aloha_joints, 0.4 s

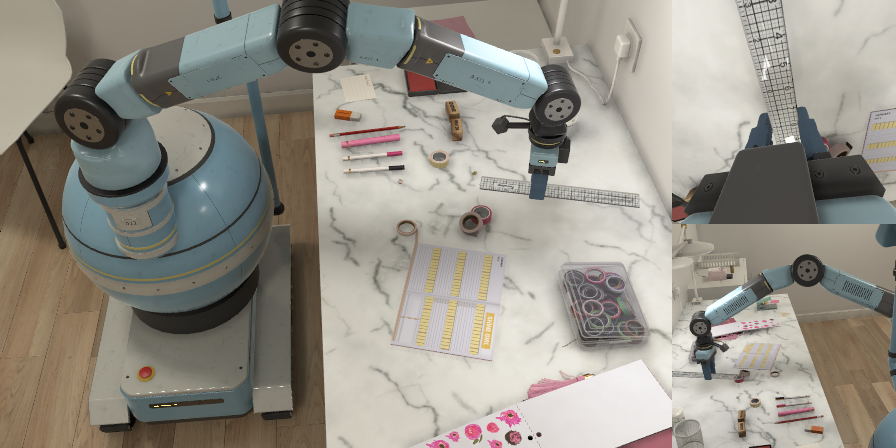R joints -72 61 19 60 -19 62 17, 297 843 58, 0 -1 -100, 96 -28 0, 36. Camera 1386 479 1146, -69 -3 -73, 4 100 -8
[-1.256, 1.062, 0.329, 1.052, -0.324, 1.082, 0.288, 0.38]

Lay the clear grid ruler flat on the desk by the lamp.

[-1.277, 1.137, 0.319, 0.992, -0.332, 1.058, 0.291, 0.32]
